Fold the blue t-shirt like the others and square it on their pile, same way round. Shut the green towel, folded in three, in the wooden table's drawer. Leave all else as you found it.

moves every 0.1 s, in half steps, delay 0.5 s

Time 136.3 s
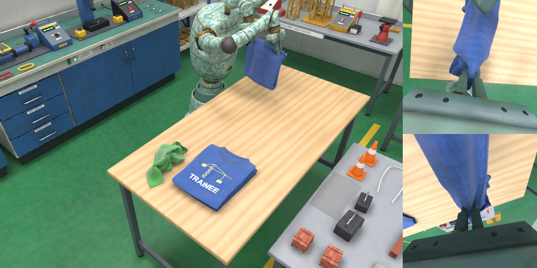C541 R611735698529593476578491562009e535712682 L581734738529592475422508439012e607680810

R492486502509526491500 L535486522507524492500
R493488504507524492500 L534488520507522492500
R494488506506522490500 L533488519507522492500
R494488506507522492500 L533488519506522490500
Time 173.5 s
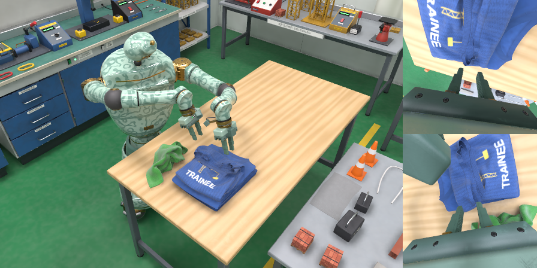C541 R495768552531594484440506421031e406711549 L530767526519595474562509578031e530741608

hold
hold
hold
R496506493500500500497 L494504494497500499497
R492514481499500503490 L490512482495500496490
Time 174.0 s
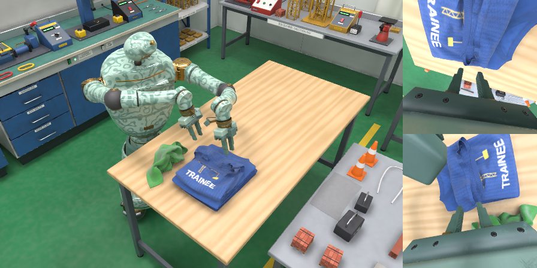C541 R495768552531594484440506421031e406711549 L530768526518595474562510578031e530741608

R487526464500498504500 L484524466492500493500
R482534450500498504492 L479532452489498492492
R480542442500500504500 L476538447486498492500
R480542442501500506495 L475540445486498492495
R479540445501500506500 L475540445486500492500
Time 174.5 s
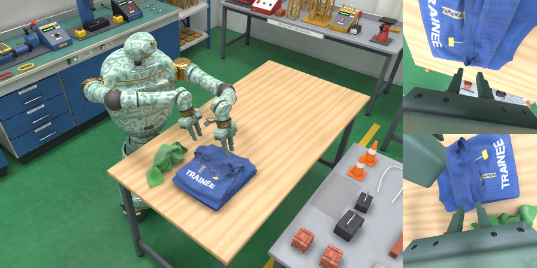C541 R494769550530594483440505421021e406712548 L529769524519594472562510578021e529742607

R480538447500500504500 L477536449488500491500
R484530458500500504500 L482526462489500492500
R490520473 L488516477493500495500
R497512490 L494512489
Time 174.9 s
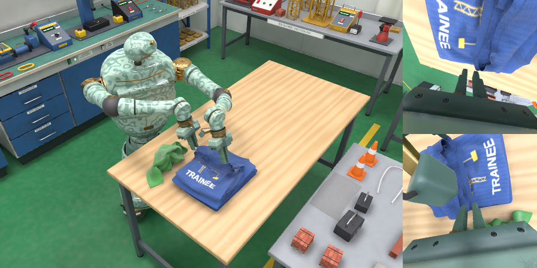C541 R490778539526595484440503420006e403719544 L524777513525590465562513577006e523747602

R499512498500500500504 L499514498499498498500
R502520504502498499504 L502520504502498499500
R504528507503498496497 L504528507
R506530511 L506530511504500500500
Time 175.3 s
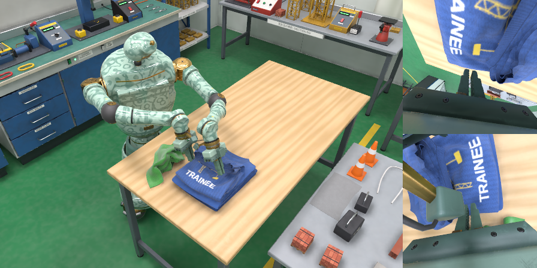C541 R487784530523596485440502420006e402724542 L521783505529586459563515576006e518750598

R508526514503500496500 L508526514504500500500
R512516518503500496500 L512516518506500499500
R516506521503500496500 L515510524506498499500
R519502526502500495500 L518504529507498501500
